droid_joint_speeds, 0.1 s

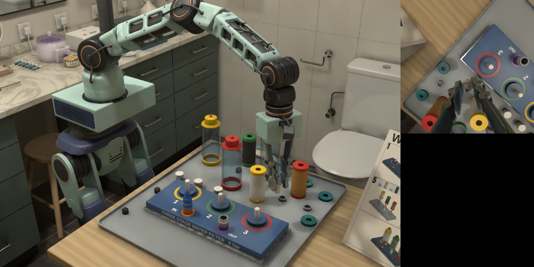R joints -15 61 -42 56 37 70 11, 702 -41 130, 7 -3 -100, -51 -86 -1, 22. Torso joints 435. Base. Camera 1167 -946 794, -55 70 -47, 79 61 -2

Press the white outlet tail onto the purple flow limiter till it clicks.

[0.19, -0.29, 0.02, 0.55, -0.06, -0.22, -0.48, 0.91, 0.000, 0.000, 0.000, 0.00]
